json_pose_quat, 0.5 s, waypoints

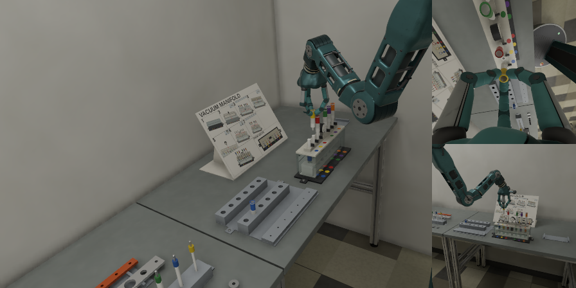R 516 -37 245, -1 1 -100, -96 30 1, 10, tips 0 -14 151, 12 7 151, -11 6 151. Base. Camera -405 653 674, 86 -29 -41, -38 -91 -15
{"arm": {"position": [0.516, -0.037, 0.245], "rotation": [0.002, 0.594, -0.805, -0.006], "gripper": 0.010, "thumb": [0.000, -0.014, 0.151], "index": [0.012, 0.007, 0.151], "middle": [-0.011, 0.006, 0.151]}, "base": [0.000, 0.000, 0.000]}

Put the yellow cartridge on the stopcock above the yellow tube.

{"arm": {"position": [0.517, -0.038, 0.233], "rotation": [0.000, 0.594, -0.804, -0.001], "gripper": 0.000, "thumb": [0.000, -0.004, 0.146], "index": [0.000, -0.002, 0.144], "middle": [0.000, -0.001, 0.144]}}
